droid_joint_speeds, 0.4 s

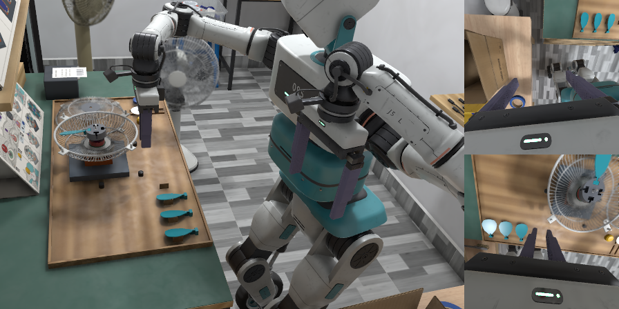R joints 99 41 -88 100 -82 97 -110, 465 -187 157, 1 0 -100, -19 -98 0, 25. L joints 137 67 -93 123 130 -112 64, 281 279 307, 0 0 -100, 0 -100 0, 128. Torso joints 334. Base. Camera 788 803 865, -42 -70 -58, -89 45 10

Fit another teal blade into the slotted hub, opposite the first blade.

[-0.10, -0.27, -0.02, 0.45, -0.05, -0.15, 0.71, 0.81, 0.00, 0.00, 0.00, 0.00, 0.00, 0.00, 0.00, 0.00, 0.000, 0.000, 0.000, 0.000]
